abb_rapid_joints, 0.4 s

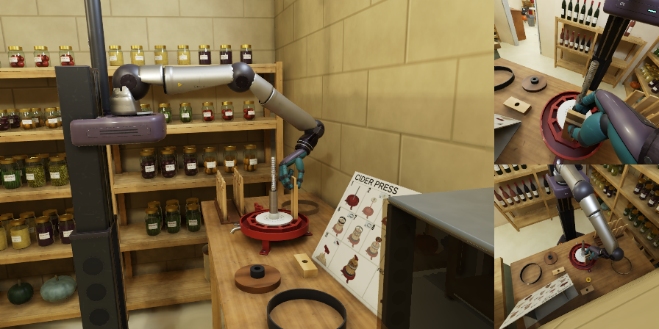R joints 3 89 20 37 144 -99 22, 584 -58 189, -1 -41 -91, -100 0 1, 12, tips 15 32 124, 24 59 125, 6 58 125, -10 40 63, -22 40 57. Torso joints 962. Base. Camera 199 -1204 515, 19 96 -20, 98 -20 -3
MoveAbsJ [2.8,88.7,19.6,37.1,144.4,-98.6,22.2], vmax, fine, tool0;
g_MoveTo 11.8;
Set_thumb [15.3,31.8,124.1];
Set_index [23.9,58.7,125.0];
Set_middle [6.3,58.5,125.2];
Set_ring [-9.8,40.2,63.0];
Set_little [-21.7,39.9,57.0];
Set_torso [961.6];
Set_base [0.0,0.0,0.0];

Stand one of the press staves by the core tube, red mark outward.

MoveAbsJ [2.7,90.0,19.7,36.1,144.2,-98.3,22.2], vmax, fine, tool0;
g_MoveTo 8.3;
Set_thumb [15.4,34.3,123.4];
Set_index [23.8,57.8,124.7];
Set_middle [6.1,57.8,125.4];
Set_ring [-9.8,40.2,63.5];
Set_little [-21.4,39.4,57.4];
